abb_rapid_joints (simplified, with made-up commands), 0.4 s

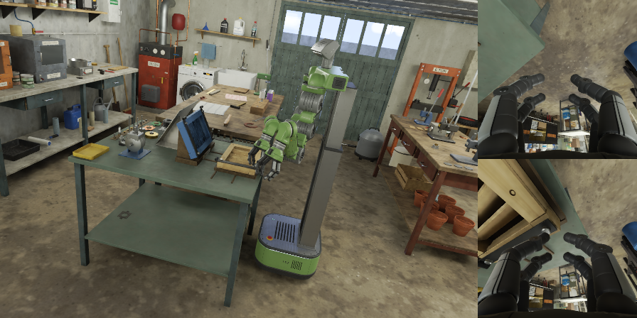R joints -68 16 39 57 143 107 65, 320 355 93, 20 35 -92, -85 53 2, 21, tips 19 -19 148, 18 18 147, -18 17 146, -18 -17 146. L joints 75 -2 35 104 128 151 9, 241 619 159, 27 33 -90, -76 65 1, 40, tips 19 28 146, 18 -28 146, -18 -28 146, -18 28 146. Torso joints 688. Base. Camera 161 2053 833, 14 -91 -39, -97 -21 14
T_ROB_R: MoveAbsJ [-67.7,15.7,39.1,57.0,143.1,107.0,65.2], v10, fine, tool0;
T_ROB_R: g_MoveTo 20.7;
T_ROB_R: Set_thumb [19.1,-19.0,147.5];
T_ROB_R: Set_index [18.4,17.7,146.8];
T_ROB_R: Set_middle [-18.4,17.4,146.2];
T_ROB_R: Set_ring [-18.4,-17.3,146.5];
T_ROB_L: MoveAbsJ [74.6,-1.9,35.3,104.4,128.3,151.0,9.0], v10, fine, tool0;
T_ROB_L: g_MoveTo 39.9;
T_ROB_L: Set_thumb [18.6,27.9,146.4];
T_ROB_L: Set_index [18.4,-28.0,146.2];
T_ROB_L: Set_middle [-18.4,-28.0,146.2];
T_ROB_L: Set_ring [-18.4,27.9,146.2];
Set_torso [688.1];
Set_base [0.0,0.0,0.0];

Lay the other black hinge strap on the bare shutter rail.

T_ROB_R: MoveAbsJ [-66.6,14.9,42.6,57.9,140.8,112.4,62.4], v80, fine, tool0;
T_ROB_R: g_MoveTo 27.2;
T_ROB_R: Set_thumb [18.1,-21.1,146.5];
T_ROB_R: Set_index [18.4,21.7,146.8];
T_ROB_R: Set_middle [-18.4,20.9,146.2];
T_ROB_R: Set_ring [-18.4,-20.9,146.5];
T_ROB_L: MoveAbsJ [74.6,-1.9,35.2,104.5,128.3,150.9,9.0], v10, fine, tool0;
T_ROB_L: g_MoveTo 39.7;
T_ROB_L: Set_index [18.4,-27.5,146.9];
T_ROB_L: Set_middle [-18.4,-27.5,146.9];
T_ROB_L: Set_ring [-18.4,27.6,146.3];
Set_base [0.0,-0.1,0.0];
